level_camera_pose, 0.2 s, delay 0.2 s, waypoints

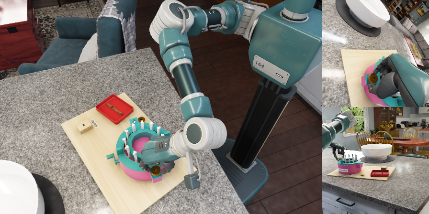R -16 614 308, -2 100 6, -99 -3 14, 16, tips 14 26 124, 15 70 125, 7 44 64, -10 41 57, -22 40 52. Base. Camera 721, 0 75 66, 100 1 0
R496654327498600506401497514016t500500500i500500500m500500500r500500500l500500500 B500500500

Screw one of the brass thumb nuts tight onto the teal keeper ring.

R496654327498600505422502438019t500498500i500501500m500500509r500500505l501498504 B500500499
